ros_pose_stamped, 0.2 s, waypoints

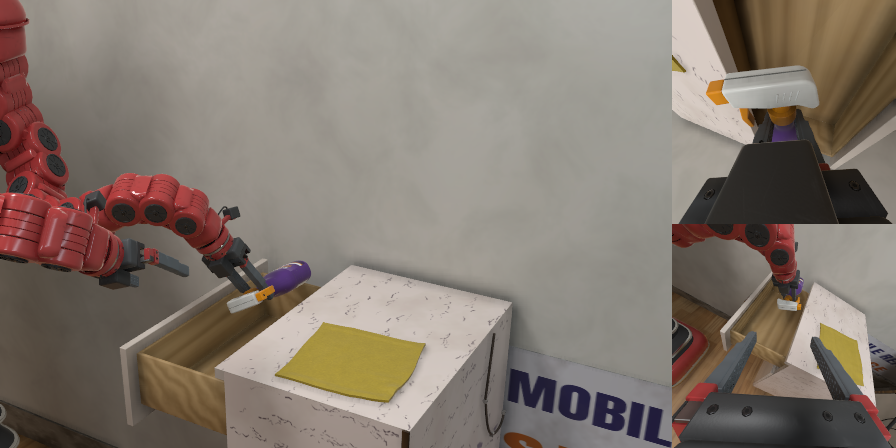R 674 -16 1036, -6 82 -57, 91 28 30, 80. L 657 292 866, 33 45 -83, -91 -8 -41, 28. Camera 1497 -916 1590, -45 81 -36, 87 49 1
right_pose: {position: {x: 0.6742, y: -0.0164, z: 1.0358}, orientation: {x: -0.471, y: -0.751, z: -0.372, w: 0.275}}
right_gripper: {position: 0.0800}
left_pose: {position: {x: 0.6572, y: 0.2917, z: 0.8657}, orientation: {x: -0.734, y: 0.612, z: 0.018, w: 0.295}}
left_gripper: {position: 0.0280}

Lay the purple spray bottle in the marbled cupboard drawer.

right_pose: {position: {x: 0.6738, y: -0.0164, z: 1.0361}, orientation: {x: -0.471, y: -0.751, z: -0.372, w: 0.275}}
left_pose: {position: {x: 0.6433, y: 0.2886, z: 0.8315}, orientation: {x: -0.678, y: 0.675, z: 0.097, w: 0.275}}
left_gripper: {position: 0.0102}
